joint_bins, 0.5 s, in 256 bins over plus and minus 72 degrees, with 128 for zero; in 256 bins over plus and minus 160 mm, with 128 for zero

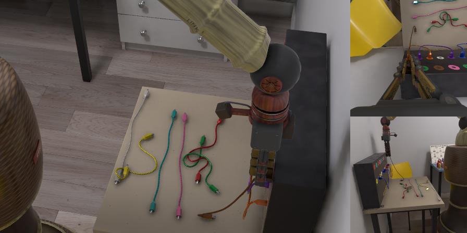R joints 12 35 23 70 0 51 -5, 721 -142 1023, 3 -1 -100, 12 99 0, 12. Torso joints 324. Camera 603 -798 1878, -5 68 -73, 100 7 -1

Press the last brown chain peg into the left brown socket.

128 126 128 130 128 128 128 43 128
